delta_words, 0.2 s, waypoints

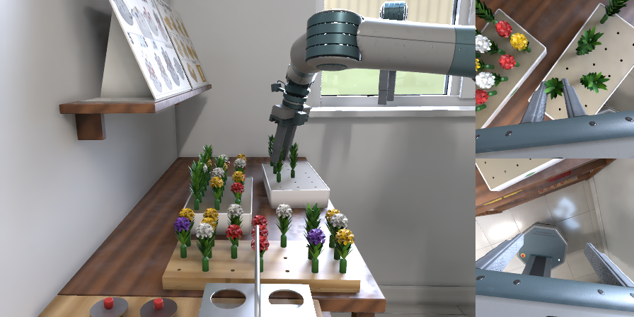R 477 99 1237, 0 100 0, 50 0 86, 128. L 124 264 1137, -20 96 20, 70 0 71, 30. Base. Camera 401, 0 23 97, 100 1 0

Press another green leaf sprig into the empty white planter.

R right 0 tipaway 0 L down 4 tipaway 0 close 10 B500500500
